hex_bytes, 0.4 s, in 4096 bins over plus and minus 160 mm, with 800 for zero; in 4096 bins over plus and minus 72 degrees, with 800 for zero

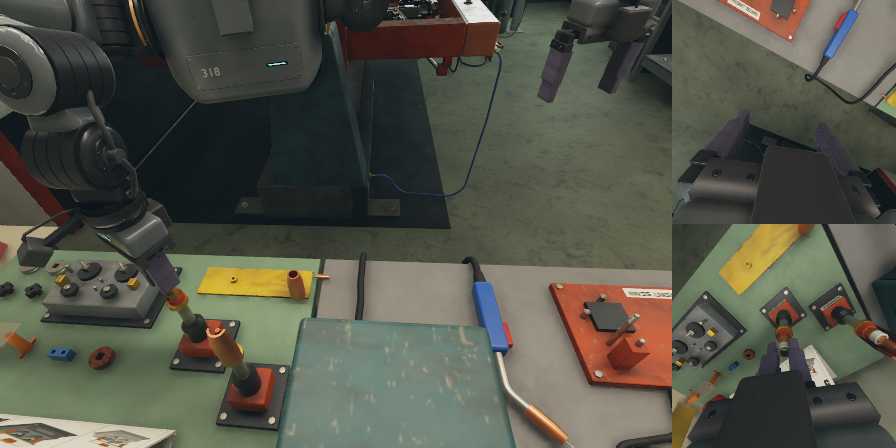R -278 386 306, 0 100 0, 83 0 -55, 17. L 364 241 534, 0 100 0, -99 0 -17, 94. Base. Camera 1451, -4 69 72, 100 6 0

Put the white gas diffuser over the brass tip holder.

80080383B800800800E78800800800800800800000800800800
